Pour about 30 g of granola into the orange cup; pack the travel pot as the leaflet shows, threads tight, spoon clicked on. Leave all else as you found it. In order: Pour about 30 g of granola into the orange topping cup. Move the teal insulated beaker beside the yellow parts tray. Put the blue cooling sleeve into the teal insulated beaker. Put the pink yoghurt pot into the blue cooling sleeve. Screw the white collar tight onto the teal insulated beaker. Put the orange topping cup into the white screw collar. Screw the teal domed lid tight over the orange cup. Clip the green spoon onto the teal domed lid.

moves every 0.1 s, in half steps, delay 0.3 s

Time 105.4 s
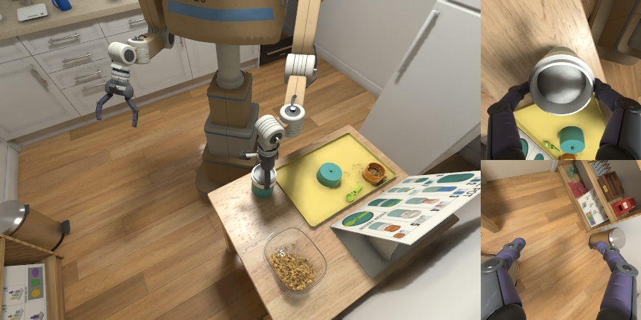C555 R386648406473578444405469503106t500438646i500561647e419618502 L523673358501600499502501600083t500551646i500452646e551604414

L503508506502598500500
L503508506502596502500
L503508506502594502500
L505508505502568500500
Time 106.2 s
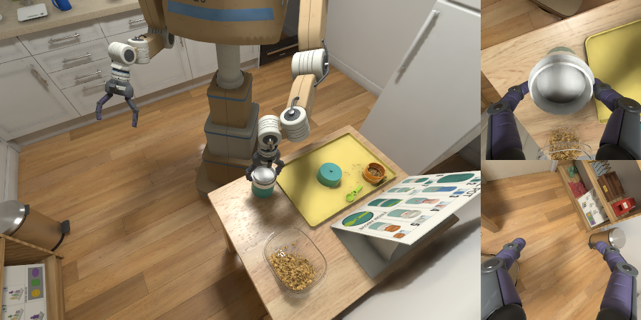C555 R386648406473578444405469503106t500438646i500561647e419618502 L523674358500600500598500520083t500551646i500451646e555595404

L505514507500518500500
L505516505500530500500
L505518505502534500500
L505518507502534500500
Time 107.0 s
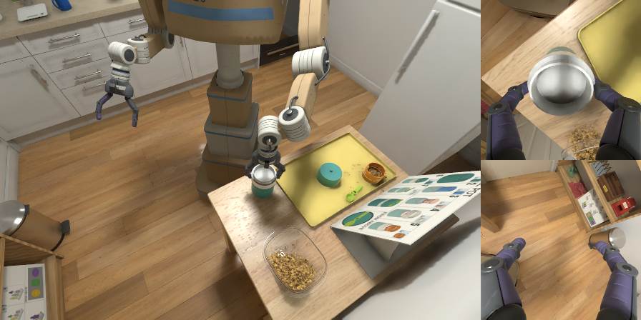C555 R386648406473578444405469503106t500438646i500561647e419618502 L523674358500600499600500493083t500551646i500451646e555594402

L505518507502536500500
L505518507502536500500
L505518507502536500500
L505518507502534498500
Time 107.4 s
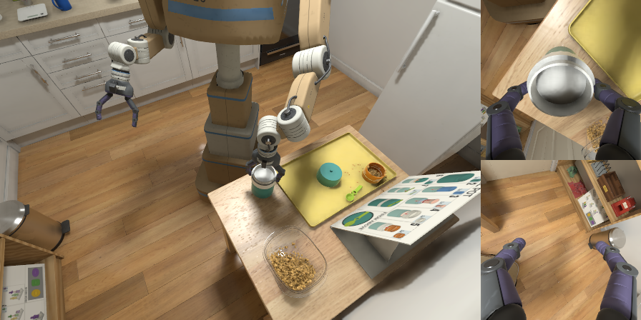C555 R386648406473578444405469503106t500438646i500561647e419618502 L523674358500600499595500469083t500550645i500451646e556593401

L505520507502526498500
L505520507500520500500
L505518507500516500500
L505518507502516498500t500461492
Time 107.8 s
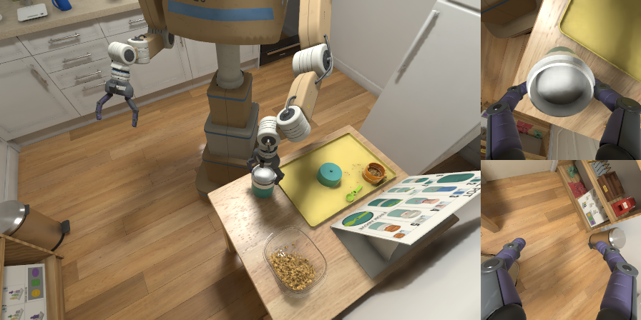C555 R386648406473578444405469503106t500438646i500561647e419618502 L523675358500600499585500448083t500550645i500450646e555591400

L502500500500498500500
hold
hold
hold
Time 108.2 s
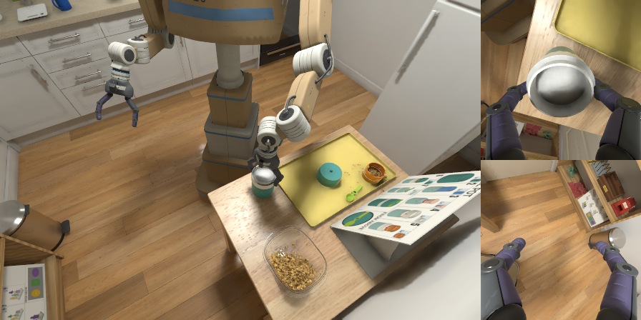C555 R386648406473578444405469503106t500438646i500561647e419618502 L523675358500600499580500440083t500550645i500451646e555591400

hold
L500498502500500500500
hold
hold
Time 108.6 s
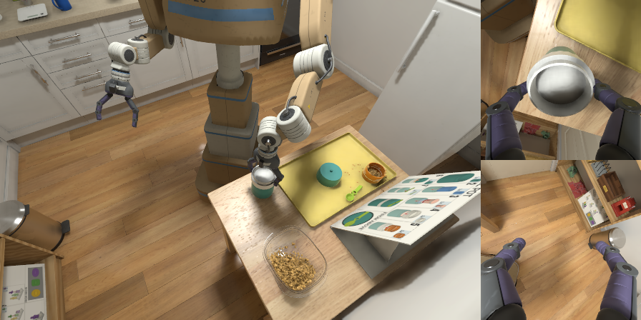C555 R386648406473578444405469503106t500438646i500561647e419618502 L523675358499600499582500443083t500550645i500450646e556591400

hold
L500496502
hold
L500498502
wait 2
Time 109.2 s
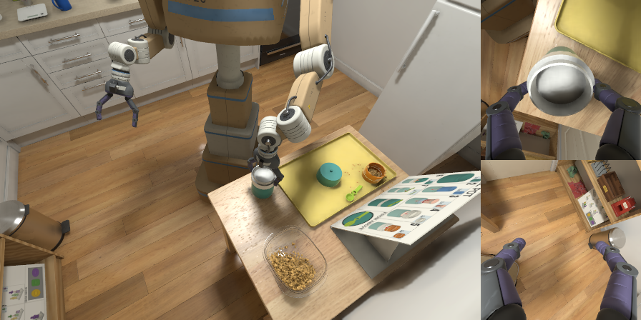C555 R386648406473578444405469503106t500438646i500561647e419618502 L523674358499600500582501443083t500550645i500451646e556591400

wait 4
Lt500480499i500531497
Lt500499500i500500501
Lt500502500i500498500
Lt500504500i500496500
Lt500510500i500491500
L501496504t500510500i500491500
Lt500505500i500495500
hold
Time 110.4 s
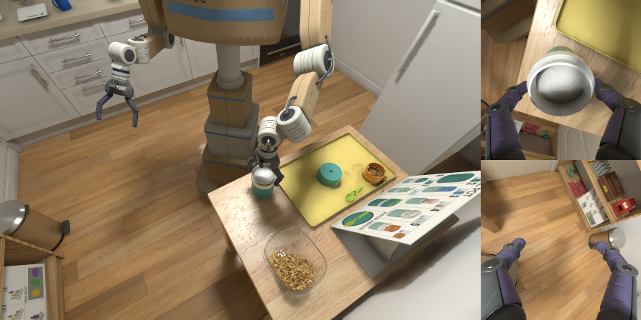C555 R386648406473578444405469503106t500438646i500561647e419618502 L523674357499600499582500443089t500553645i500447646e556591400

Lt500498500i500501500
Li500501500
hold
Le496516513
Le493528523
L501498504e492530528
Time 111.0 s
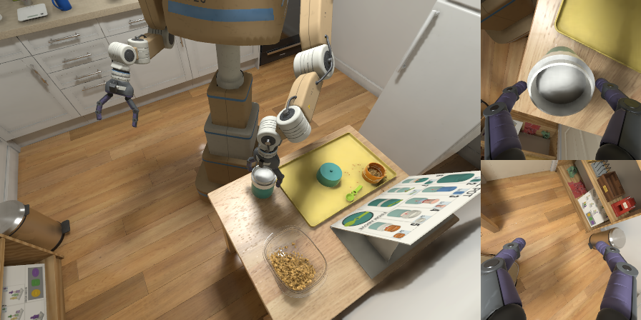C555 R386648406473578444405469503106t500438646i500561647e419618502 L523674358499600499582500443103t500560645i500441646e556591400

Le490528528
Le488526530
Le488526530
L500498502e486526530
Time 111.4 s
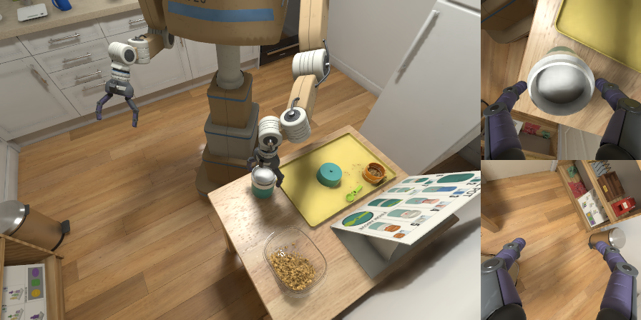C555 R386648406473578444405469503106t500438646i500561647e419618502 L523674358499600500582501443102t500560645i500441646e555596404

L500490502e486524528
L502470502
L502454502
L502446502
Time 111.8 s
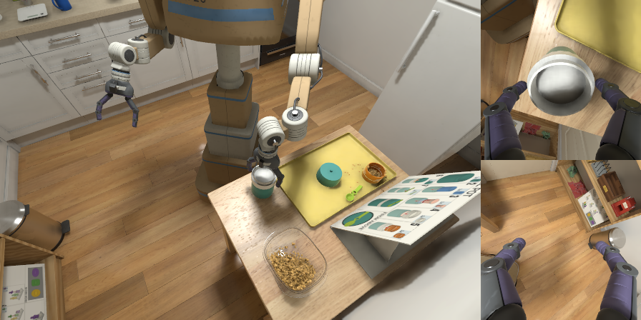C555 R386648406473578444405469503106t500438646i500561647e419618502 L523674358499600500582501443102t500560645i500441646e552602410

L500452502
L500472502
hold
hold
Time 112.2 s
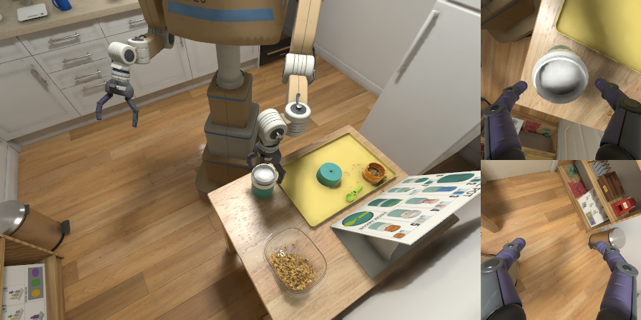C555 R386648406473578444405469503106t500438646i500561647e419618502 L523666358499600499582501443102t500560645i500441646e548604414

L517488505498478498500t500497500i500504500
L536480511495452497500t500495500i500506500
L557484515493426497500
L571490517491410495500i500504500
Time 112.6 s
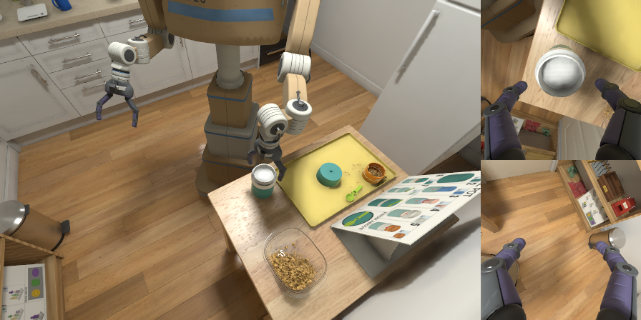C555 R386648406473578444405469503106t500438646i500561647e419618502 L523663358499600499582500443102t500560645i500441646e545603414

L580494518489402496500t500498500
L582498518488402498500
L582500518486402500500t500498501i500507501
L582502520484402502500t500491501i500517500
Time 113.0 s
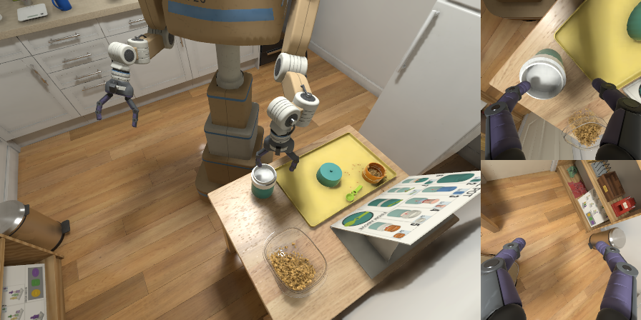C555 R386648406473578444405469503106t500438646i500561647e419618502 L534660360503600495599497489092t500555645i500446646e545609422

L582502520482402503500t500497501i500506501
L580504518483404505500t500501500i500495500
L580504518481404507500
L580506518479406507500
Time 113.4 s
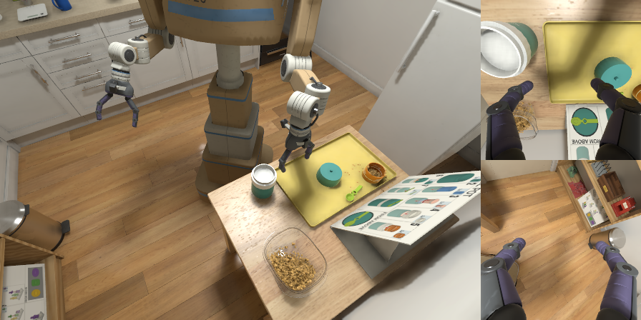C555 R386648406473578444405469503106t500438646i500561647e419618502 L552661363508599489581500559082t500552646i500453647e553614432

L580506518477404508500
L578506518477406510500
L580506518476406512500
L580508518474406514500
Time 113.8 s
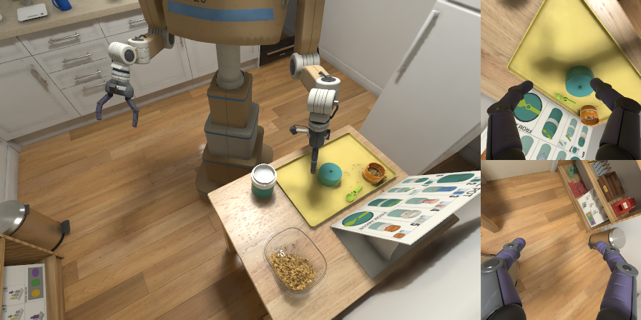C555 R386648406473578444405469503106t500438646i500561647e419618502 L567662366513598484530512595086t500552646i500450647e563617441

L578508518472408514500
L578508518470408515500
L580508518468408517500
L577508516469410519500
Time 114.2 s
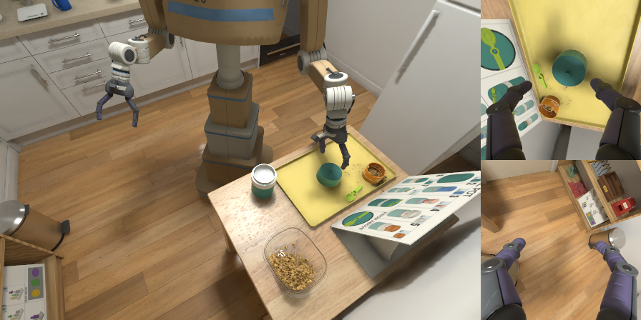C555 R386648406473578444405469503106t500438646i500561647e419618502 L587664370519596478452529583088t500553646i500448647e570617450

L577510516469410519500
L579512516467410519500e477502495
L577512514465412522500e467502481
L573514515465416524500e462500465
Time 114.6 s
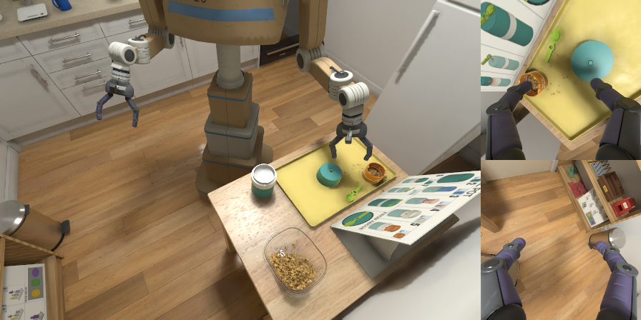C555 R386648406473578444405469503106t500438646i500561647e419618502 L604666373523593471408531525088t500553646i500448647e569618455

L558516511469430521500
L541516506476446514500
L523508503487470508500
L505502503
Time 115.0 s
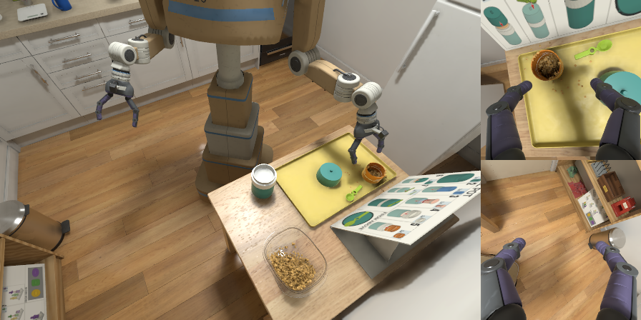C555 R386648406473578444405469503106t500438646i500561647e419618502 L619669376528590466408515464088t500553646i500448647e562618449

hold
hold
hold
hold
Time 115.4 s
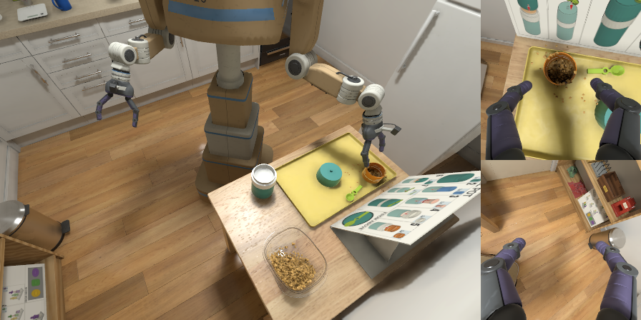C555 R386648406473578444405469503106t500438646i500561647e419618502 L628672377531587463425499434088t500553646i500448647e559618444

L498496500
L496496501
hold
hold
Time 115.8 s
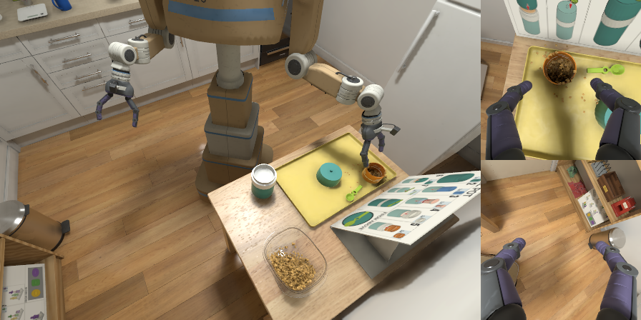C555 R386648406473578444405469503106t500438646i500561647e419618502 L627672377531587463424500435088t500553646i500448647e559618444

hold
L509516493
L518536485500500498500
L520542483
L518540485
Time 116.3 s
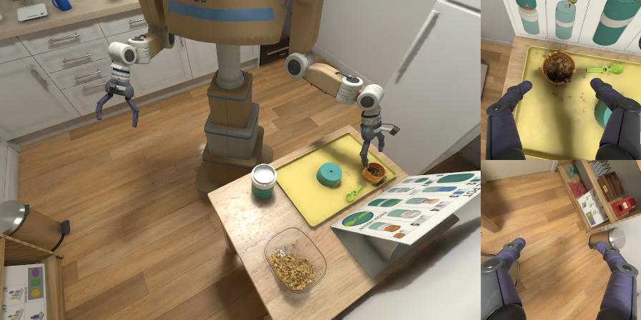C555 R386648406473578444405469503106t500438646i500561647e419618502 L627672377531587463424500435088t500553646i500448647e559618445

L516532487
L511526490500498500500
L509522491
L507520493
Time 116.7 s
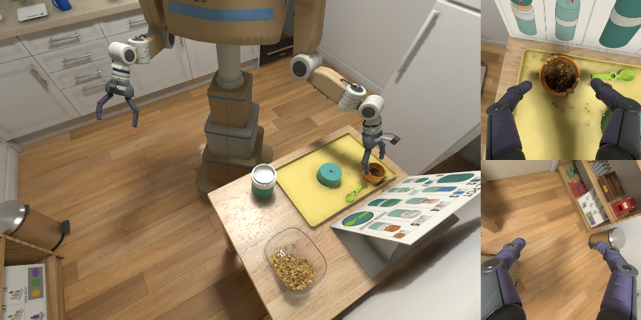C555 R386648406473578444405469503106t500438646i500561647e419618502 L631681373532587463424500435088t500553646i500448647e563616440

L504510497
hold
hold
Lt500492500i500505500
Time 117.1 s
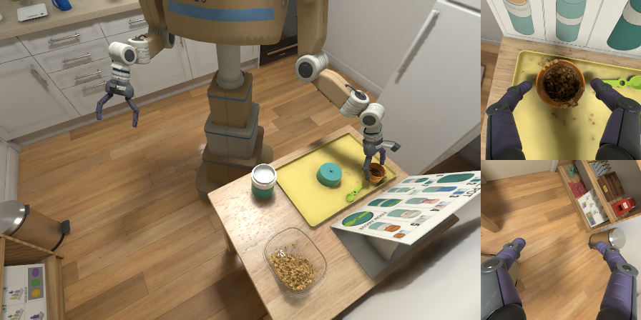C555 R386648406473578444405469503106t500438646i500561647e419618502 L633687370532587464425500434088t500553646i500448647e567615436

L500496502t500486500i500511500
Li500511500
Lt500493500i500511500
Lt500509500i500500499
Lt500495499i500520497
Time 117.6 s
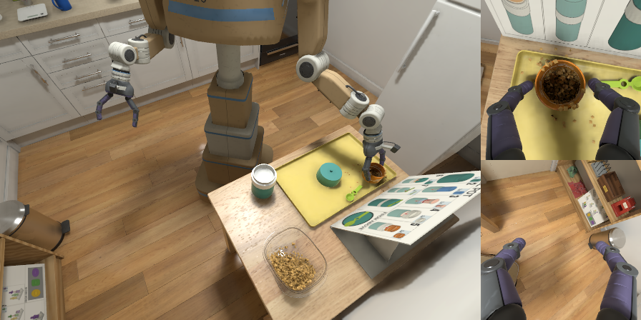C555 R386648406473578444405469503106t500438646i500561647e419618502 L634687370532587463425500434078t500546646i500452647e567615436

Lt500478496i500539490
Lt500462490i500553479
Lt500460488i500552477
Lt500460488
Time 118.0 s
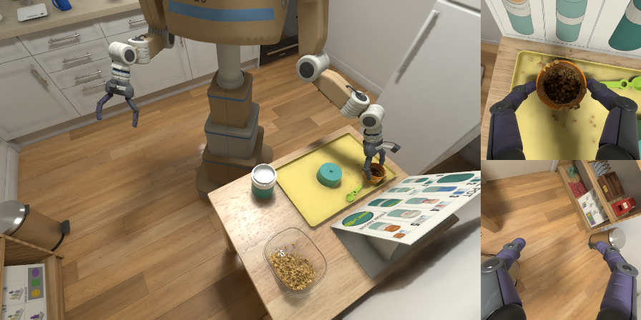C555 R386648406473578444405469503106t500438646i500561647e419618502 L634687370532587463425500434069t500545646i500459646e568615436

Lt500462489i500551478
Lt500463490i500550479
Lt500465491i500548481
Li500547482
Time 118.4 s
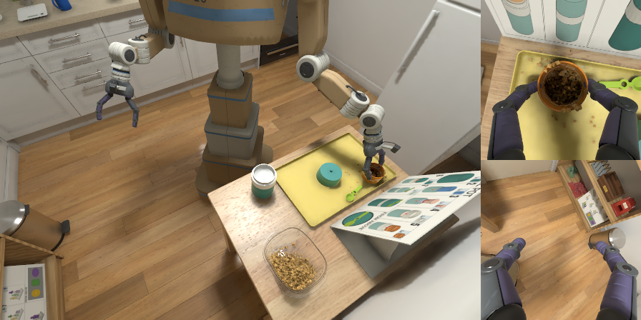C555 R386648406473578444405469503106t500438646i500561647e419618502 L634687370532587463425500434063t500543646i500463646e568615436

Lt500466491i500546482
Lt500466492
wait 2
L492470501500506500500
L482444501502514500500
L464430500504520501500
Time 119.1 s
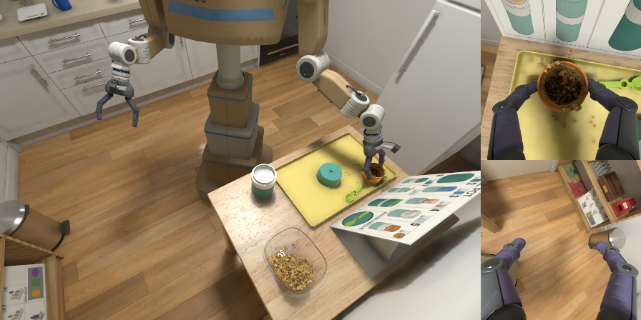C555 R386648406473578444405469503106t500438646i500561647e419618502 L634687370532587463425500434063t500543646i500463646e568615436

L447424498505522503500
L430428495503524504500
L420438494502526502500
L414450493504526501500
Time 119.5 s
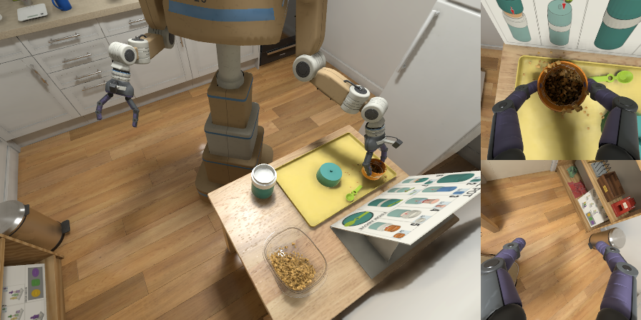C555 R386648406473578444405469503106t500438646i500561647e419618502 L630678370529588462419501441063t500543646i500463646e564616439

L408456492502526502500
L406462492503526504500
L401468491503526504500
L401474491500526502500
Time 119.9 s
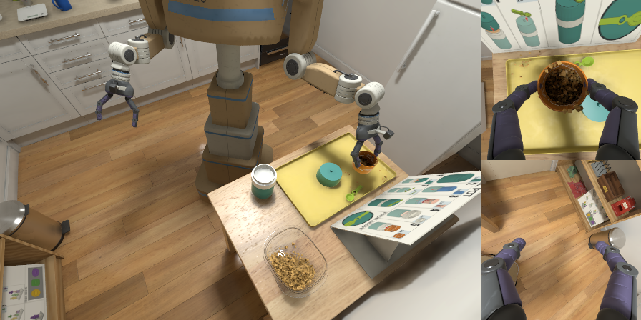C555 R386648406473578444405469503106t500438646i500561647e419618502 L613665368521589459410501457063t500543646i500463646e557617444

L398478492500526502500
L398480492500526502500
L401482491500526502500
L399484491498526502500
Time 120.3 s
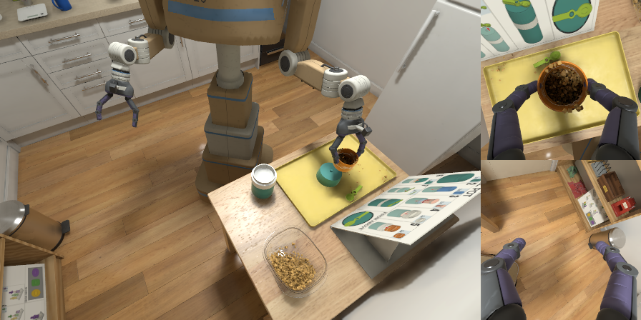C555 R386648406473578444405469503106t500438646i500561647e419618502 L592658366512590457403501475063t500543646i500463646e553618449

L398486492499526504500
L398488492498526502500
L399490489496526503500
L397494490496526503500
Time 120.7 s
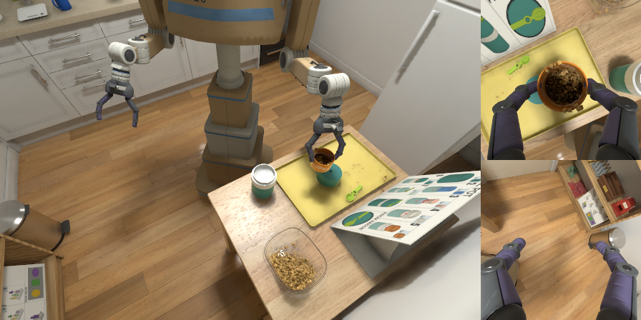C555 R386648406473578444405469503106t500438646i500561647e419618502 L571655364504590456400501493063t500543646i500463646e554619454

L397496490496526503500
L399498491496526501500
L399500491496526503500
L416504493494522503500e489498483
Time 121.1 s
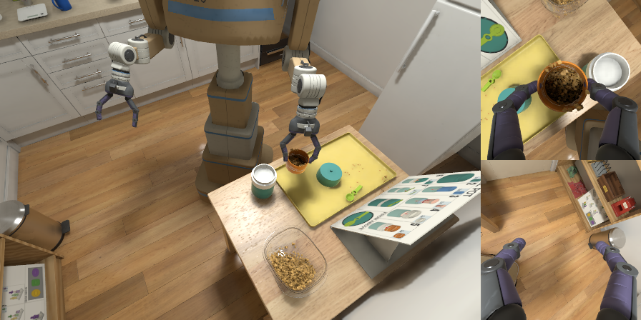C555 R386648406473578444405469503106t500438646i500561647e419618502 L548653361494589455401500512063t500543646i500463646e555619453

L437506496496516503500e494498489
L467504499498510502500e491500493
L488498502e490500500
Le492500503
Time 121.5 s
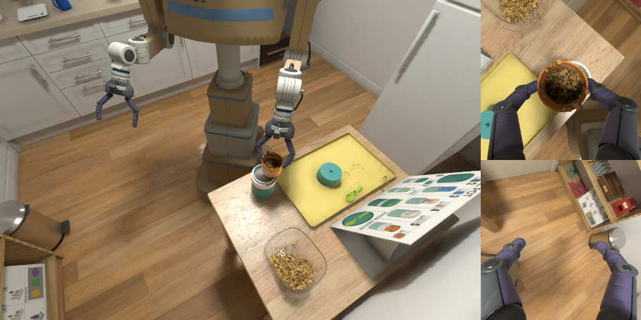C555 R386648406473578444405469503106t500438646i500561647e419618502 L528654359486588454404500529063t500543646i500463646e555618449

hold
hold
hold
hold
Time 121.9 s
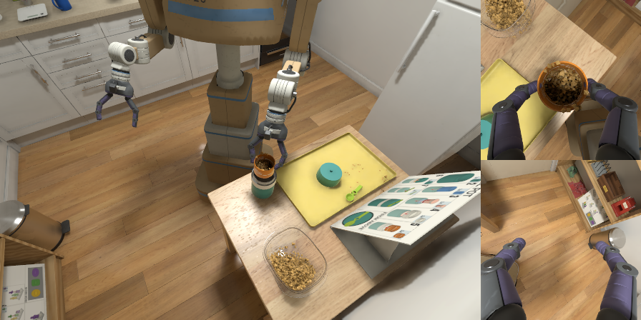C555 R386648406473578444405469503106t500438646i500561647e419618502 L523655359483587454406500534063t500543646i500463646e555618448

L504498499
hold
L502498502
hold
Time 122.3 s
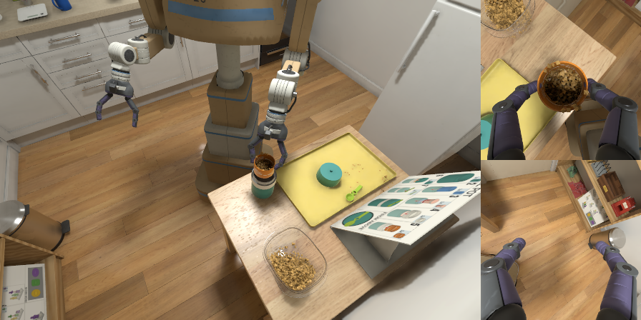C555 R386648406473578444405469503106t500438646i500561647e419618502 L523655359483587454406499534063t500543646i500463646e554618449

hold
hold
L502504500
L504512497
L504516499500500498500
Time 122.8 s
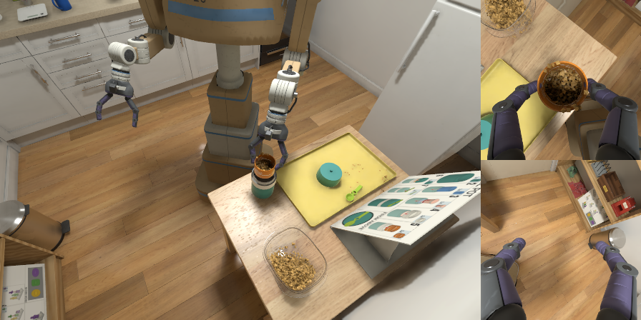C555 R386648406473578444405469503106t500438646i500561647e419618502 L523655359483587454406499534063t500543646i500463646e554618449

L502518502
L502524502
L500526502
L500522502
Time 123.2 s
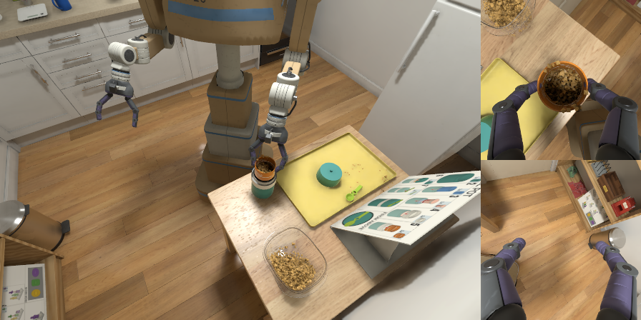C555 R386648406473578444405469503106t500438646i500561647e419618502 L524657358484587454406500534063t500543646i500463646e554618448

L500512502
L500506502
L500500502
hold
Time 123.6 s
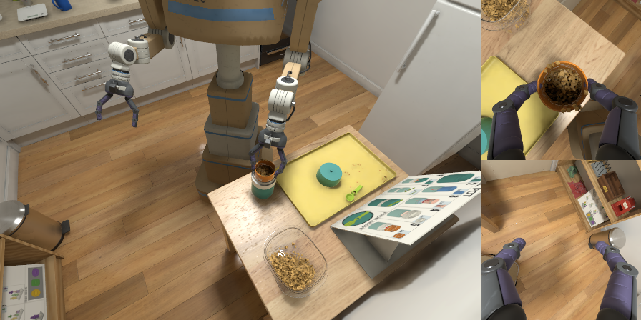C555 R386648406473578444405469503106t500438646i500561647e419618502 L524663358484587454406500534063t500543646i500463646e555618449

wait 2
Lt500473494i500538488
Lt500489499i500515498
Lt500501500i500499500
Lt500503500i500498500
Lt500505500i500496500
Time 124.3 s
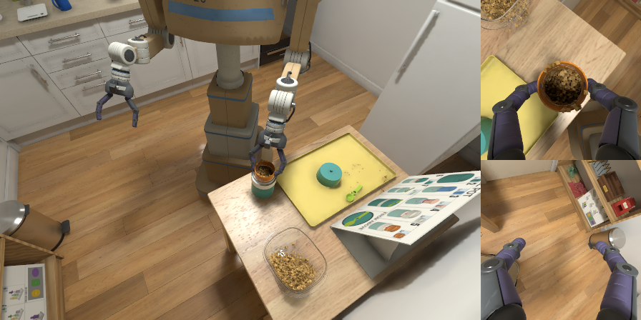C555 R386648406473578444405469503106t500438646i500561647e419618502 L524664358484587454406500534063t500543646i500463646e555618449

Lt500509500i500490500
Lt500507500i500489500
Lt500502500i500493500
Lt500498500i500498500
hold
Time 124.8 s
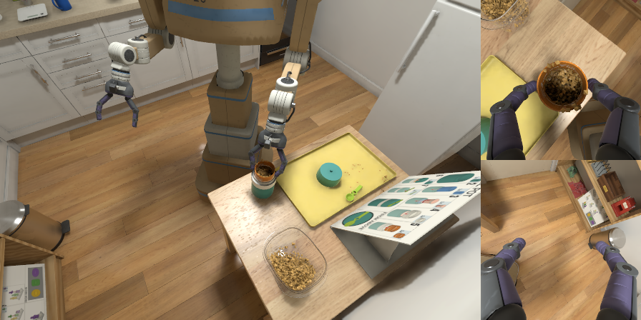C555 R386648406473578444405469503106t500438646i500561647e419618502 L524664358484587454406500534071t500547646i500459646e555618449

L500494502
L503478506
L504458510
L504448512
L504450512
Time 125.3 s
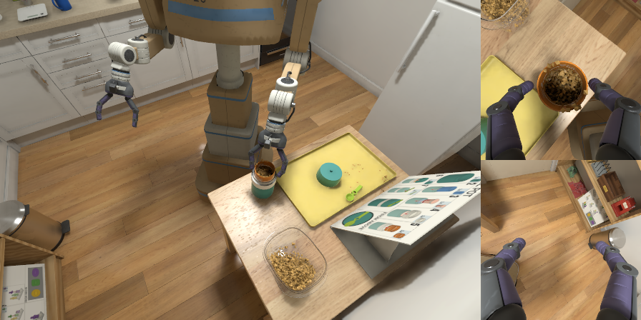C555 R386648406473578444405469503106t500438646i500561647e419618502 L524664358484587454406500534083t500550646i500450647e555618449

L503466508
hold
hold
hold
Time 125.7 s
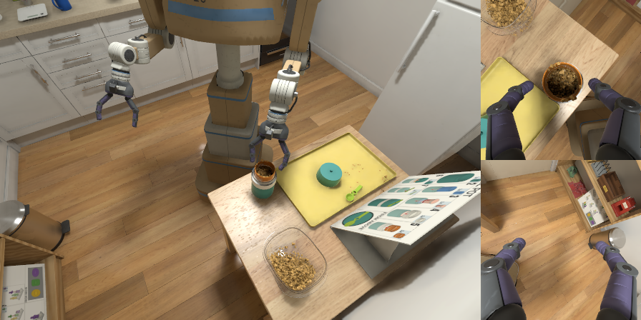C555 R386648406473578444405469503106t500438646i500561647e419618502 L524656360484587454406500534082t500550646i500450647e555618450

L513490494505492503500t500505500i500495500
L526484486509482507500t500511500i500489500
L541492490514476510500
L558502497516470510500t500507500
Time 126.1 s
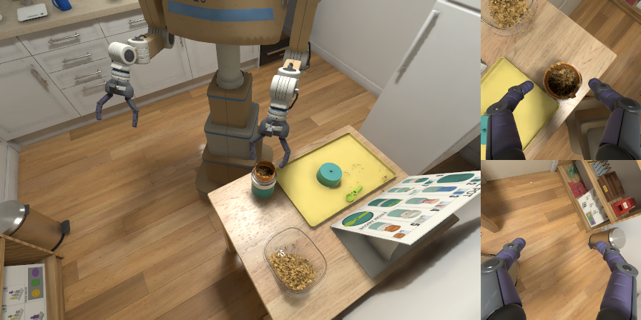C555 R386648406473578444405469503106t500438646i500561647e419618502 L525653360484588454406500533083t500550646i500450647e555618450

L565506502518468509500
L569510503518466509500
L567512504517466507500
L566514506517464505500
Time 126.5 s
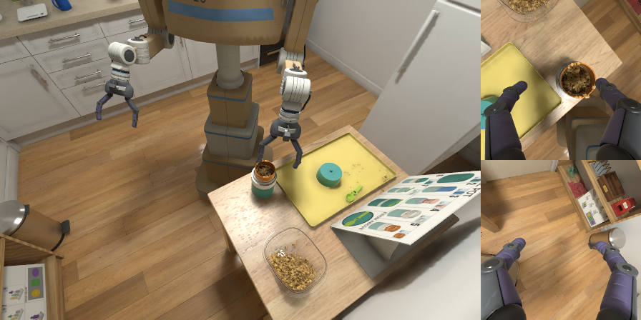C555 R386648406473578444405469503106t500438646i500561647e419618502 L535652358486591461401490514104t500560646i500440647e549617447

L566514506517464505500
L566516508517464505500
L566518508517464503500
L564518508516466502500
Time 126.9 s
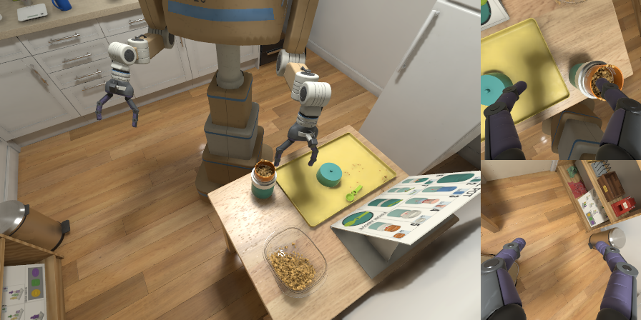C555 R386648406473578444405469503106t500438646i500561647e419618502 L549655359489594469402484487104t500561646i500440647e549617443

L562518511514466502500
L565520512514464502500
L561520513514464502500
L561520513514464500500
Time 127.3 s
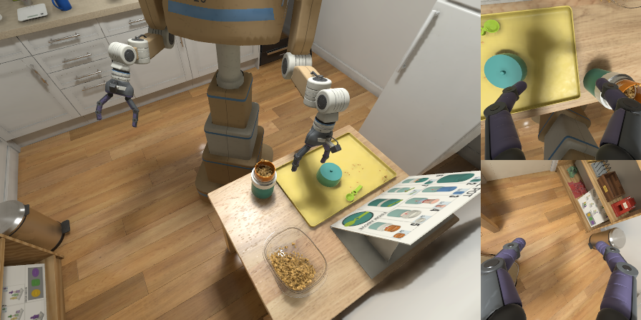C555 R386648406473578444405469503106t500438646i500561647e419618502 L561659360492597478409484463104t500561646i500440647e554616439

L561522515514464500500
L559522515514464498500
L557524517514464498500
L554526520512464496500
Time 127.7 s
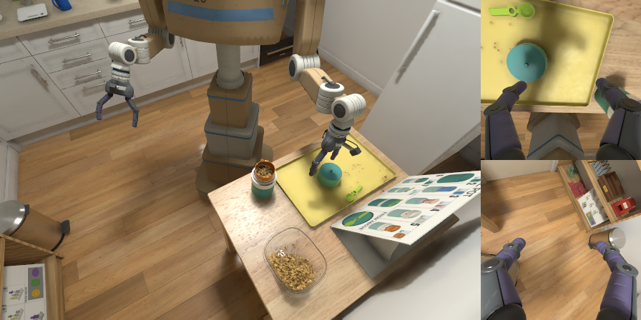C555 R386648406473578444405469503106t500438646i500561647e419618502 L577665363496599488425489435104t500561646i500440647e560615435

L542524524510468496500
L524520525508478497500
L511512517506488497500
hold
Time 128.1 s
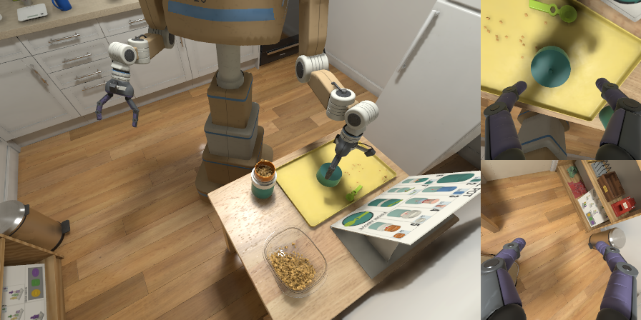C555 R386648406473578444405469503106t500438646i500561647e419618502 L589671367499600497444496417104t500561646i500440647e565614432

hold
hold
hold
hold
